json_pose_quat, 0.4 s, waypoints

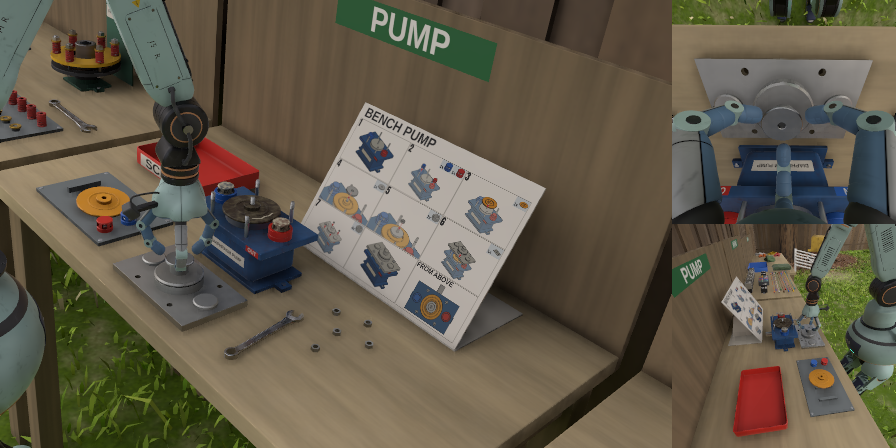R 300 -82 61, 1 0 -100, 49 87 0, 53, tips 0 -35 136, 29 17 135, -30 17 136. Base. Camera -324 -1022 758, 64 60 -48, 73 -68 12
{"arm": {"position": [0.300, -0.082, 0.061], "rotation": [0.005, 0.256, 0.967, 0.000], "gripper": 0.053, "thumb": [0.000, -0.035, 0.136], "index": [0.029, 0.017, 0.135], "middle": [-0.030, 0.017, 0.136]}, "base": [0.000, 0.000, 0.000]}

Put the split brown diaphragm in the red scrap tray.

{"arm": {"position": [0.301, -0.083, 0.087], "gripper": 0.043, "thumb": [0.000, -0.029, 0.133], "index": [0.025, 0.015, 0.133], "middle": [-0.026, 0.015, 0.133]}}
